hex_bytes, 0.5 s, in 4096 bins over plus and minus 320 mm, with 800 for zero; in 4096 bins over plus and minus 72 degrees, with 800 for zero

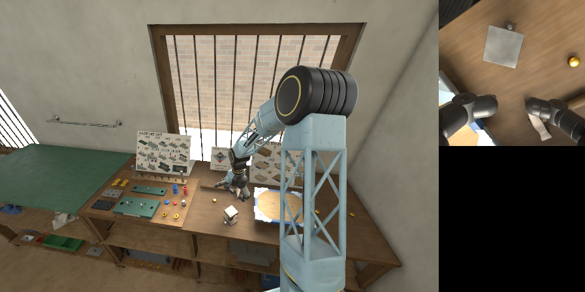R 91 738 620, 0 100 -2, -74 1 68, 32, tips 0 -29 157, 30 125 157, 0 26 160, -30 125 157. Base. Head -12 33. Camera 871, 0 55 83, 100 0 0

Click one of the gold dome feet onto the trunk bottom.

85199480F8087EE3DCC9D800800800800800800800800800800800800800800800800800
